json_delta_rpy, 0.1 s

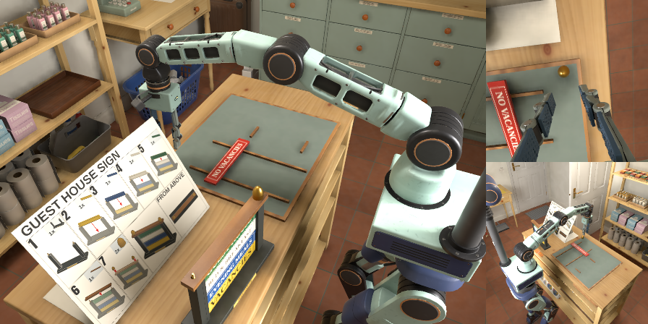R 718 47 109, 0 1 -100, 99 10 0, 44. Base. Camera 91 802 860, 34 -67 -66, -90 -44 -1

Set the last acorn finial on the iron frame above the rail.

{"arm": {"position": {"x": -0.3, "y": 2.7, "z": -3.1}}}
